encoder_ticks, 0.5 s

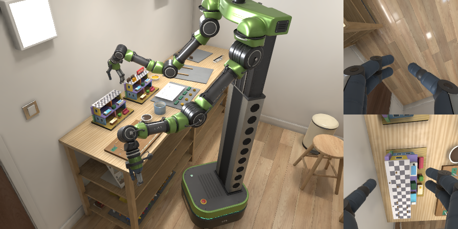R joints 18 32 84 -16 -79 -157, 662 -446 1092, 0 0 -100, -72 69 0, 82, tips 0 -50 145, 12 49 146, -12 49 146. L joints 14 42 58 -40 -96 -98, 674 440 1043, 0 0 -100, -19 98 0, 23, tips 0 21 146, 12 -20 147, -12 -20 146. Torso joints 759. Base. Camera 753 1237 2000, -23 -77 -59, -96 28 1
2258,2413,3001,1863,1149,263,82,0,-50,145,12,49,146,-12,49,146,2207,2525,2708,1591,960,929,23,0,21,146,12,-20,147,-12,-20,146,759,0,0,2048

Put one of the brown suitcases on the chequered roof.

2266,2403,3017,1870,1144,255,83,0,-50,145,12,49,146,-12,49,146,2206,2524,2708,1591,960,929,23,0,21,146,12,-20,147,-12,-20,146,759,0,0,2048
